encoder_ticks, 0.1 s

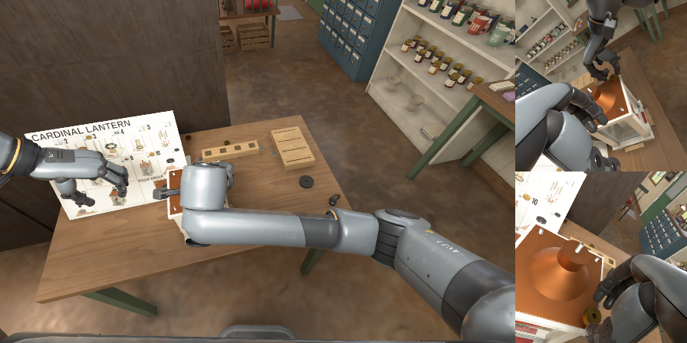R joints 43 14 -72 108 8 -100 87, 450 108 1077, 0 0 -100, 100 -3 0, 28, tips 16 24 123, 25 68 124, 6 68 124, -13 42 58. L joints 94 124 -122 120 -47 46 104, 385 329 1168, -1 1 -100, -50 87 1, 45, tips 17 -16 123, 26 -77 125, 6 -77 125, -13 -40 66. Torso joints 853. Base. Head 1 53. Camera 125 1 1600, 60 1 -80, 2 -100 0
2541,2212,1224,3282,2142,906,3039,28,16,24,123,25,68,124,6,68,124,-13,42,58,3118,3457,661,3413,1515,2567,3234,45,17,-16,123,26,-77,125,6,-77,125,-13,-40,66,853,0,0,2048,2059,2649

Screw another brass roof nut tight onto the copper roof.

2544,2210,1230,3287,2146,899,3035,31,17,23,123,25,71,124,6,70,124,-13,41,63,3118,3456,661,3413,1515,2567,3235,45,17,-16,123,27,-77,125,6,-77,125,-13,-40,66,853,0,0,2048,2059,2649
